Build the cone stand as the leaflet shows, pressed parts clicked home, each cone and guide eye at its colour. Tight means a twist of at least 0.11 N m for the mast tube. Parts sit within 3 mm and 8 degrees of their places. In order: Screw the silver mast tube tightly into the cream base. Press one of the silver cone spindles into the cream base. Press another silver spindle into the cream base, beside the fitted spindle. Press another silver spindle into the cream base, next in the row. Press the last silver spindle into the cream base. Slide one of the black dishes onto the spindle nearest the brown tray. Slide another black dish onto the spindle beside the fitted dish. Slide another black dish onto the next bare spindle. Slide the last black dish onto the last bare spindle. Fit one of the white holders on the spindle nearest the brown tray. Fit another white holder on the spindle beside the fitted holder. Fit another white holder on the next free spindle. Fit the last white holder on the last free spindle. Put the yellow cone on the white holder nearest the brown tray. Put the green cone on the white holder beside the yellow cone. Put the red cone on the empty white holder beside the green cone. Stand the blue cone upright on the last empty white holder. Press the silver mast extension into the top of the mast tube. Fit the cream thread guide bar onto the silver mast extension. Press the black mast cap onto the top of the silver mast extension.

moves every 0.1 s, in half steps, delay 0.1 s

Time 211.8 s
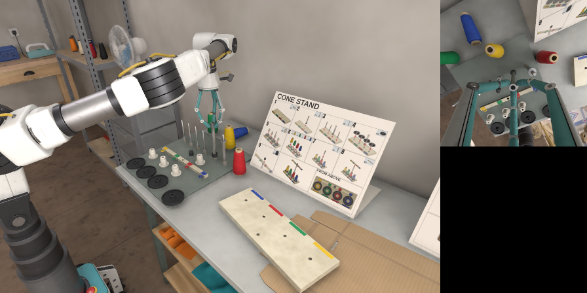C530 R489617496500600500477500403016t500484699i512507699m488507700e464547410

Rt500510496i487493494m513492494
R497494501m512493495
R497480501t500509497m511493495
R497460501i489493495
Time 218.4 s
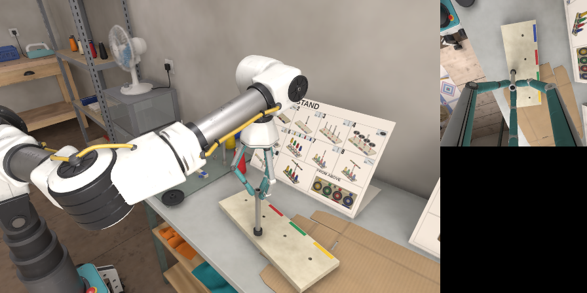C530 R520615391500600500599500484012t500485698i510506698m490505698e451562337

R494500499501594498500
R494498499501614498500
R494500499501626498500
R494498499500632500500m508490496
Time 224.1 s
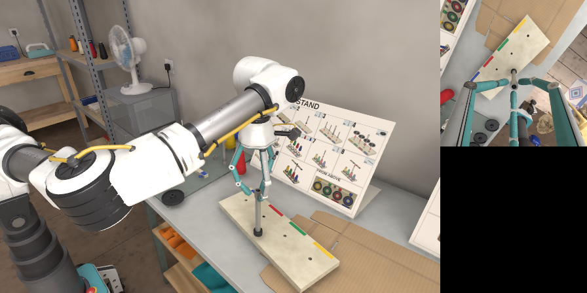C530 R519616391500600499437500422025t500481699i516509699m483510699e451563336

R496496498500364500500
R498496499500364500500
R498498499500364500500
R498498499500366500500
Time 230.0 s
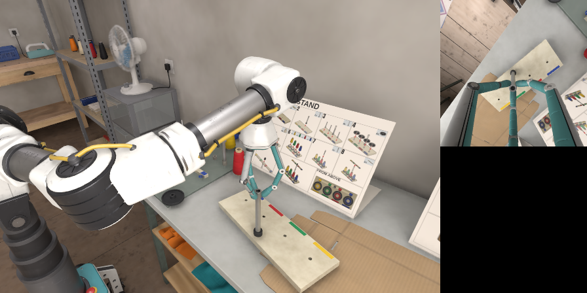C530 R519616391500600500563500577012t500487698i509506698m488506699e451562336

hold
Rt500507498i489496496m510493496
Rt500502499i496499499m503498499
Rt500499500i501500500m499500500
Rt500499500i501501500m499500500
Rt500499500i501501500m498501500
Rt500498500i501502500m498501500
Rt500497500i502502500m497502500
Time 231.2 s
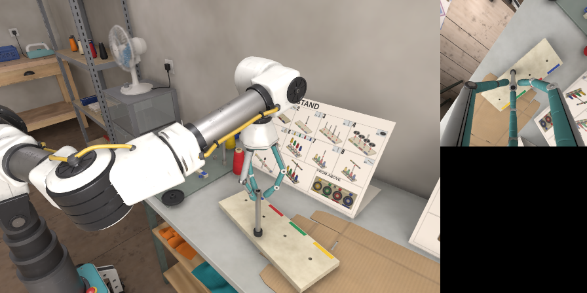C530 R520616391500600500564500577023t500482699i514509699m484508699e451562336

R497496501500472500500m499501500
R496498500500442500500
R496498500500408500500t500499501
R496498500500384500500e500494504
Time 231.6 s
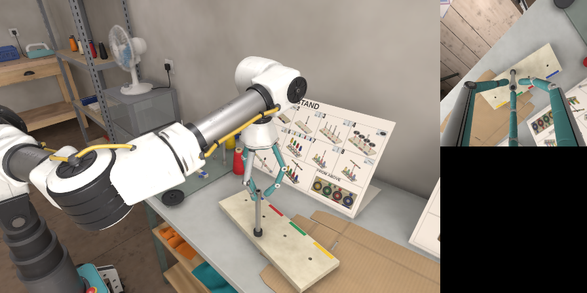C530 R520616391500600500547500588025t500481699i517510699m483509699e451562336

R497496501500370500500m500501500
R497496501498366499500
R496496500498366499500
R496498500499366502500
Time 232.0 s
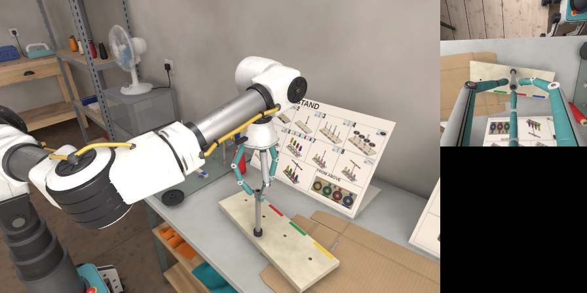C530 R520616391500600500474500597026t500480700i517510699m483510699e451562336

R496496500499364502500
R497496501500364500500
R497498501500364500500e499498502
R497496501500366500500
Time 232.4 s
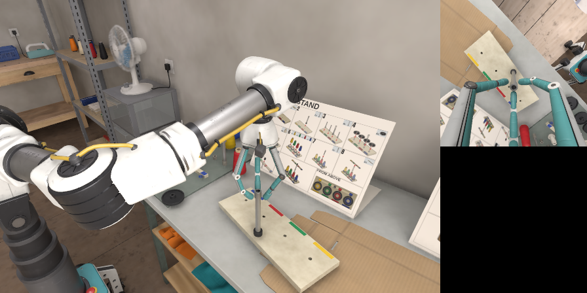C530 R520616391500600499412500548026t500480700i517510699m483510699e451562337

R496496500500366500500
R496498500500364500500
R496498500500364500500
R497496501500364500500
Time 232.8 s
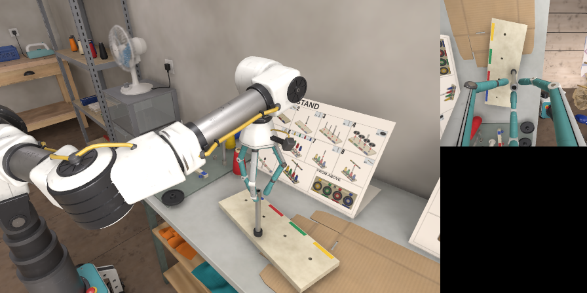C530 R520616391500600499404500471026t500480700i517510699m483510699e451562337

R497496501500366500500e500494504
R496496500500366500500
R496496500500364500500
R496498500500364500500
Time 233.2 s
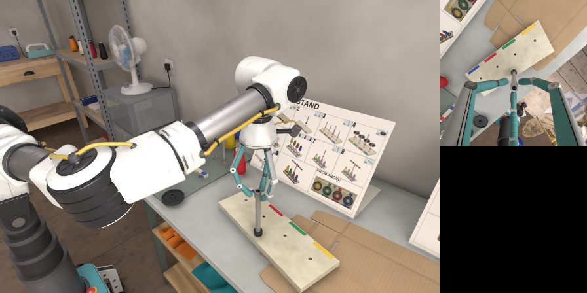C530 R520616391500600499455499411026t500480700i517510699m483510699e451562336

R497498501500364500500
R497498501499366502500
R496496500499366502500
R496496500500364500500
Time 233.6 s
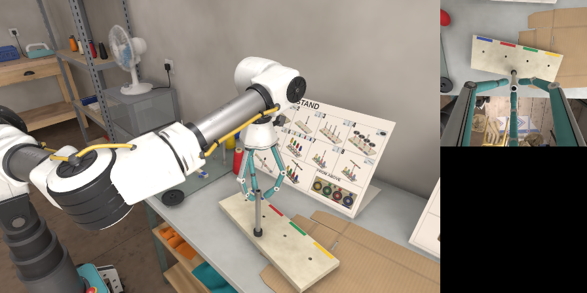C530 R520616391500600499542499409026t500480700i517510699m483510699e451562337

R496496500500364500500e499496502
R496498500500364500500
R497496501500366500500
R497496501500368500500
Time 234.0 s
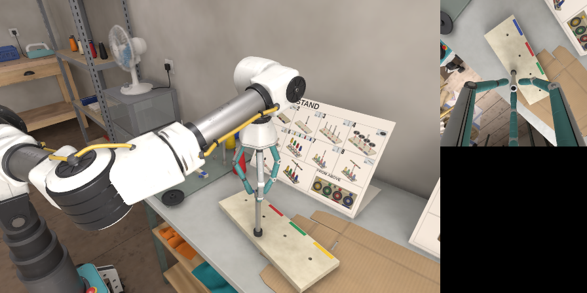C530 R520616391501600499591499458026t500480700i517510699m483510699e451562336

R498498499499380502500
R496496500499400502500
R496496500500436500500
R497496501500468500500
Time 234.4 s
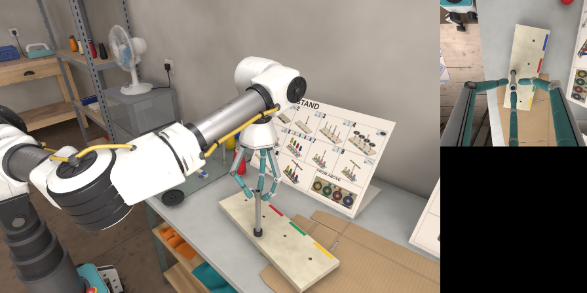C530 R520616391500600499597500524026t500480700i517510699m483510699e451563336

hold
hold
hold
hold
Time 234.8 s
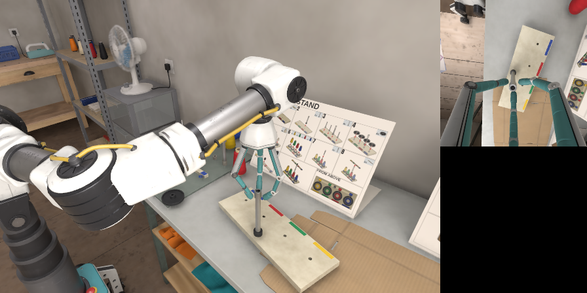C530 R520616391500600499595500532026t500480700i517510699m483510699e451563336

Rt500506500i497498501m503498501
hold
Rt500506499i496497500m504498500
Rt500501500i495497500m505497500
Rt500505498i495497498m505497498
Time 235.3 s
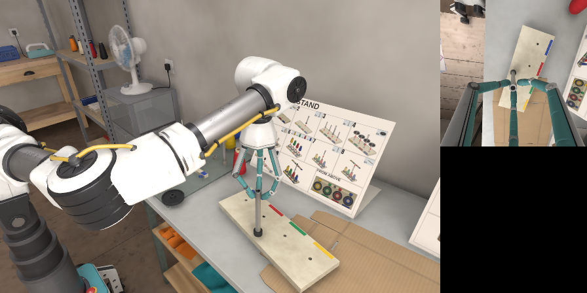C530 R520616391500600499595500532017t500485700i513507700m486508700e451563336

Rt500509497i491495496m510494496
Rt500510497i491495496
Rt500510497m510494496
R496496500500514500500
R496496500500542500500
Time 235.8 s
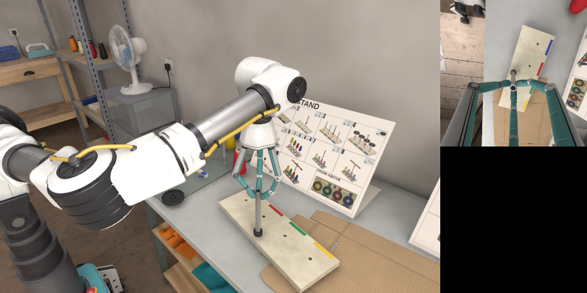C530 R520616391500600499595500532013t500486699i510506699m488507699e451563336

R497496501501576498500e497496501
R497496501501606498500
R497496501501624498500
R497496501500632500500i490497496m508491496
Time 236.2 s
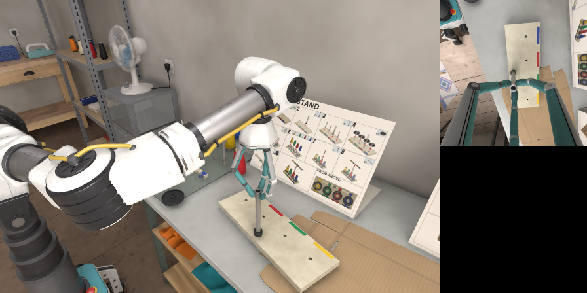C530 R520616391500600500599499486012t500487699i511504699m489508699e451562336

R497496501500634500500
R497496501500636500500i490498496
R496496500499636497500e499498502
R496496500499636497500
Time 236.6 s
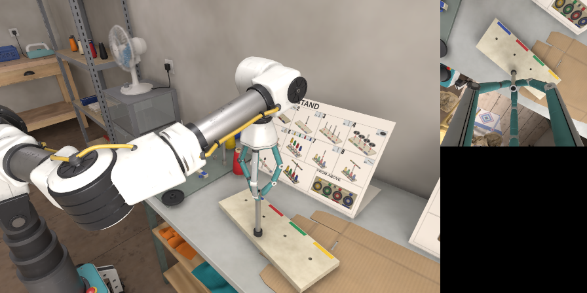C530 R520616391500600499559500420012t500488699i510505698m489508699e451562336

R495496502499634497500t500509497i489498497m509489496
R495496502501634498500t500510497i487497496m510488495
R495496502501636498500t500508498i489498497m508489496
R496496500501636498500e499498502
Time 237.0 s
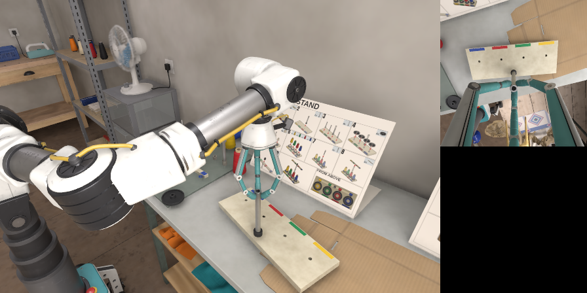C530 R520616391501600499484499401012t500488699i511506699m489508699e451562336

R496496500500636500500t500508497i487497496m510488495
R495496502500634500500t500510496i486496495m511487494
R496496503500636500500t500511496i484495495m513487494
R496496503501636498500i484495494
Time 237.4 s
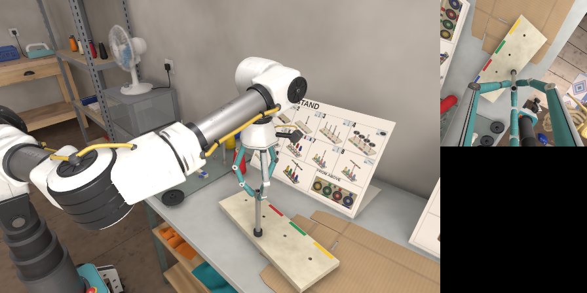C530 R520616391500600499418499443012t500488699i511506699m489508699e451562336

R496496503501636498500
R495496502501634498500i484496494e497496501
R496496505500634500500
R496496505500636500500
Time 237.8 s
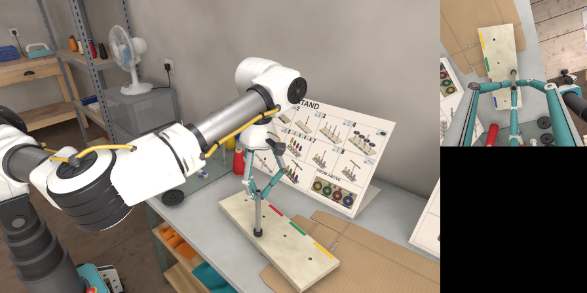C530 R520616390500600499404500530012t500488699i510506699m489508699e451562336

R496496505500636500500
R498496504501636498500
R498496504501634498500
R498496504501634498500
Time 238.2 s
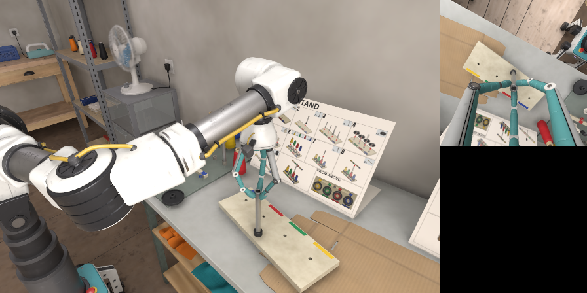C530 R520616391500600499446500584012t500488699i510506699m489507699e451562336

R498496504501636498500e499498502
R498496504501636498500i483498494m512487494
R498496504501628498500
R499496502500612500500
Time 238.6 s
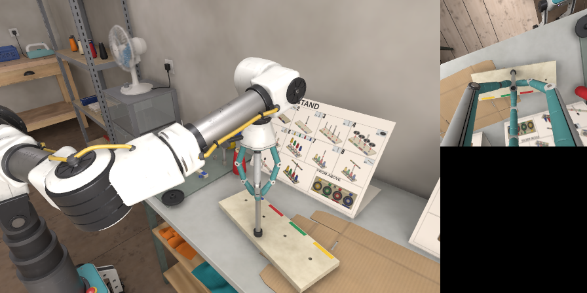C530 R519616391500600500523500597012t500487699i510506699m489507699e451562336

R499496502500582500500
R499496502500548500500t500512496i485497495
hold
hold
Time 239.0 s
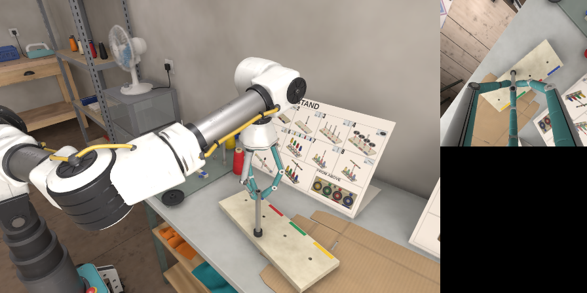C530 R519616391500600499564501577012t500487699i509506698m488506699e451562336

hold
Ri486497496m514489494
Rt500509497i490498497m511492496
Rt500503499i496499499m504497499
Rt500499500i500500499m499500500
Rt500499500i501501500m499500500
Rt500499500i501502500m498501500
Rt500498500i502502500m498501500
Rt500497500i503502500m497502500
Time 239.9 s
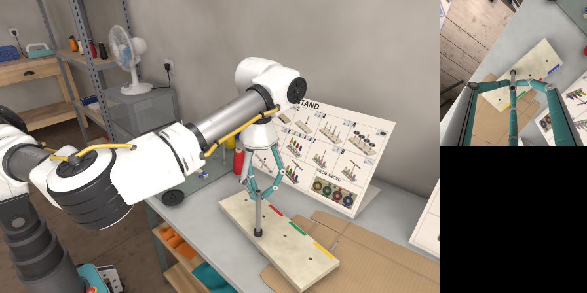C530 R520616391500600500565500576017t500484699i511507699m486507700e451562336

Rt500497500
Ri503501500
Ri503501500m499501500
R496496500500494500500t500499500
R496496500500470500500
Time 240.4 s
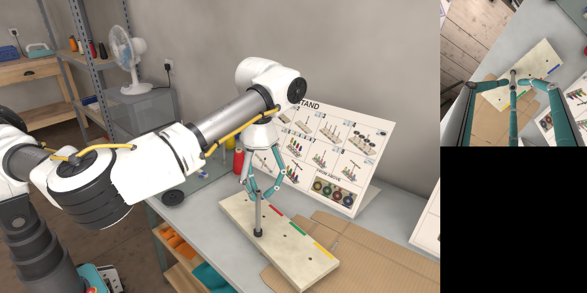C530 R520616391500600500564500576024t500481699i515509699m483509700e451562336

R496498500500440500500i501501501
R496498500500408500500
R498498499500386500500e497498501
R497496501500372500500
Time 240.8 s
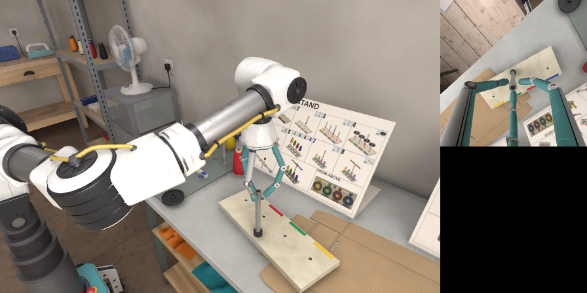C530 R520616391500600500540500592026t500480699i517510700m483509700e451563336

R497496501500366500500
R496496500500364500500
R496498500500364500500
R496496500500366500500e499498502
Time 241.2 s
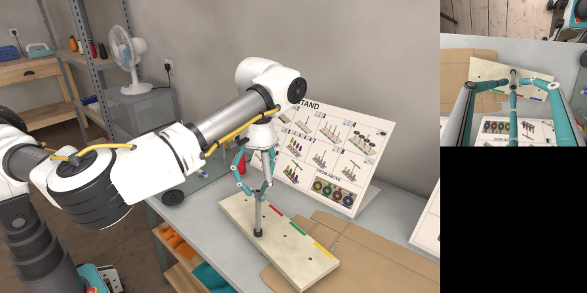C530 R520616391500600500464500593027t500480699i517510700m483509700e451562336

R497496501500366500500
R497496501500364500500
R497496501500364500500
R496498500498364499500
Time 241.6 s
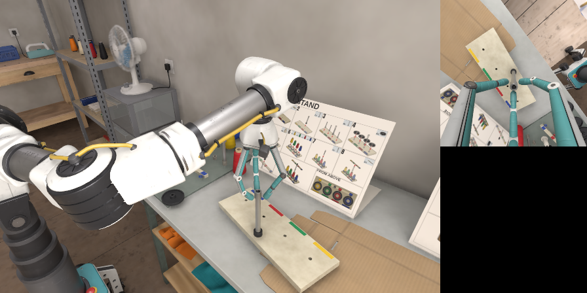C530 R520616391500600500408500539027t500480699i517510700m483509700e451562336

R496496500498364499500e499498502
R496498500500364500500
R497496501500366500500
R497496501500366500500
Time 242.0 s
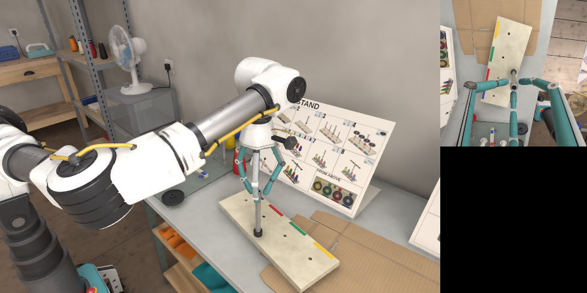C530 R520616391500600499412500452027t500480699i517510700m483509700e451562336

R497498501500366500500
R496496500499364502500e500496504
R496498500499364502500
R496496500500364500500
